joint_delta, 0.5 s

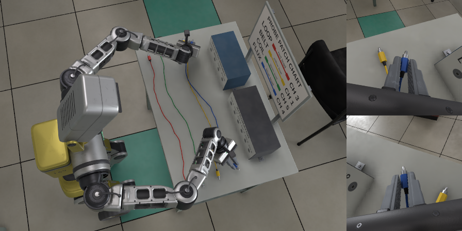R joints 83 19 -102 69 -135 90 112, 612 -221 71, 41 -59 -69, -82 -57 0, 14. L joints 76 43 -90 70 -148 75 95, 626 422 70, 46 62 -64, 80 -59 0, 14. Torso joints 426. Base. Camera 208 -397 1444, 15 32 -94, 95 -30 5

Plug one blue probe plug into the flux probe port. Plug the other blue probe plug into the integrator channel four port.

R541543498664480460426486 L520558506707496493436486
